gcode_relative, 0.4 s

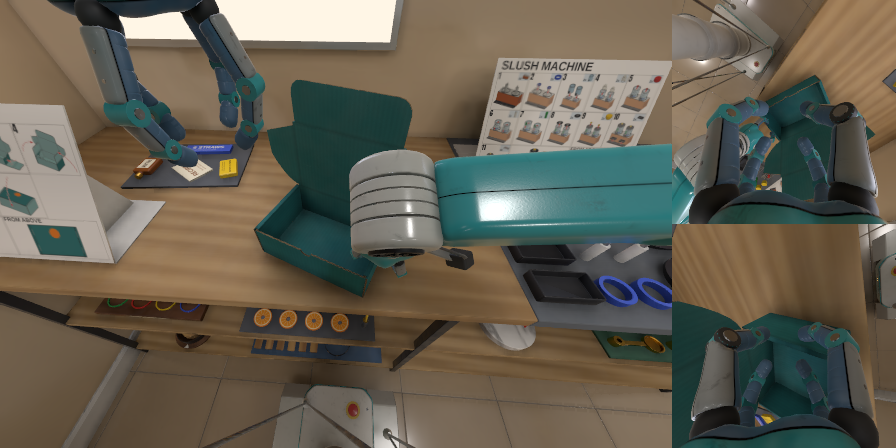R 383 -63 909, 48 -15 -87, -31 89 -33, 45, tips 0 -29 123, 29 0 123, 0 29 123, -29 0 123. L 330 127 1128, 0 -1 -100, 13 99 -1, 50, tips 0 32 123, 31 0 123, 0 -31 123, -32 0 123. Base. Head 4 49. Camera 153 6 1220, 65 4 -76, 7 -100 0

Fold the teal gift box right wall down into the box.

T1 G91 G1 X27.2 Y-7.8 Z-49.3 A0.0 B0.0 C0.0 S44.8
